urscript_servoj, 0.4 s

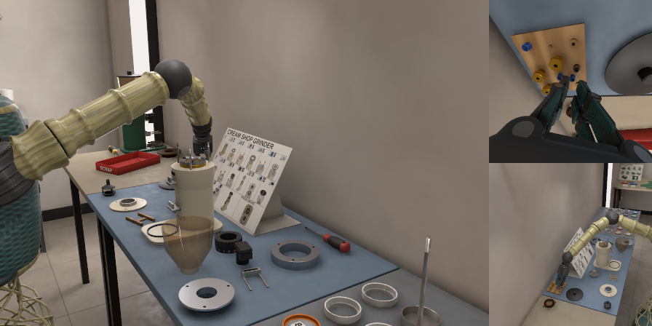R joints 115 3 46 73 -45 -37 -8, 918 165 72, 25 34 -91, -81 58 0, 16. Torso joints 506. Base. Camera -122 -1368 594, 61 74 -27, 77 -64 -1
servoj([1.9990, 0.0549, 0.7955, 1.2711, -0.7899, -0.6461, -0.1359])
rq_move(219)
set_torso([0.506])
set_base([0.000, 0.000, 0.0000])

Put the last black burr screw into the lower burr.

servoj([1.9793, 0.0464, 0.7793, 1.2712, -0.7942, -0.6184, -0.1335])
set_base([0.000, 0.000, 0.0001])
